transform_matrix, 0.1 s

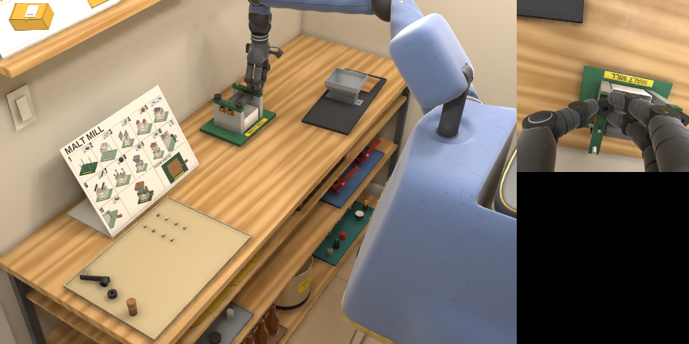R 858 -614 150, 1 1 -100, -11 99 1, 12, tips 0 -18 175, 15 16 177, -15 17 177. Base. Camera -146 1031 1297, 41 -67 -63, -85 -53 1
matrix: -0.994 -0.111 0.006 0.858 -0.111 0.994 0.009 -0.614 -0.007 0.008 -1.000 0.150; gripper: 0.012; thumb: 0.000 -0.018 0.175; index: 0.015 0.016 0.177; middle: -0.015 0.017 0.177
base: 0.000 0.000 0.000

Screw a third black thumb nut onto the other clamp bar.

matrix: -0.950 0.311 0.008 0.855 0.311 0.950 0.006 -0.613 -0.006 0.009 -1.000 0.149; gripper: 0.000; thumb: 0.000 -0.007 0.171; index: 0.015 0.011 0.176; middle: -0.015 0.007 0.173
